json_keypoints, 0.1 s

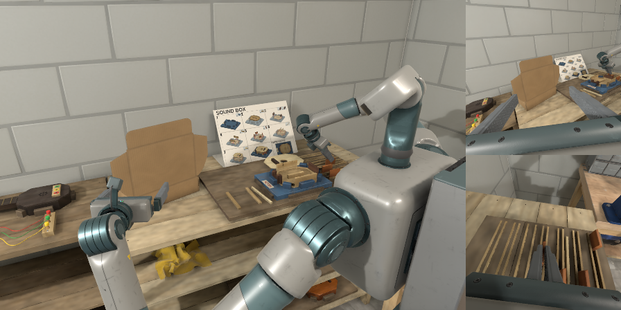R 592 -532 61, -16 -62 -77, -97 24 0, 7. L 511 434 288, 77 -61 -17, -62 -79 3, 128. Base. Camera -262 704 737, 72 -55 -41, -61 -79 -2
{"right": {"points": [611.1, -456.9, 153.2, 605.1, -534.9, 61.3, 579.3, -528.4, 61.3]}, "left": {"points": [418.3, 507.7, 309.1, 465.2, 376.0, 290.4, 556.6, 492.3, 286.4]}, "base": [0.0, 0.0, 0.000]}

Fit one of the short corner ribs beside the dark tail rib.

{"right": {"points": [610.7, -456.7, 161.5, 601.5, -533.8, 69.5, 582.1, -528.9, 69.5]}, "left": {"points": [418.3, 507.7, 309.2, 465.1, 376.1, 290.4, 556.6, 492.4, 286.5]}}
